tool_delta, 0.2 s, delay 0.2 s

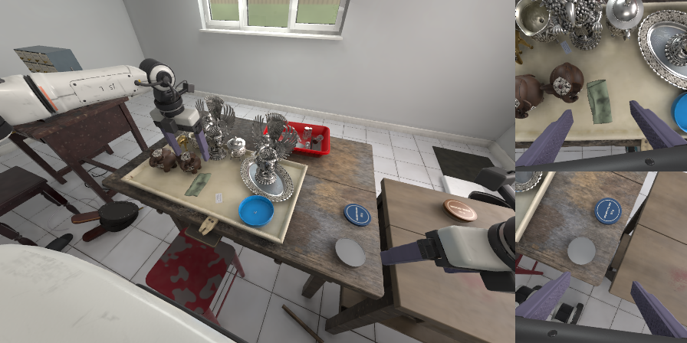R 320 377 132, 3 97 25, 99 0 -13, 106. L -228 386 489, 4 99 10, 96 -1 -28, 100. Camera 544, 0 69 72, 100 0 0

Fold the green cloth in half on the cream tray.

done
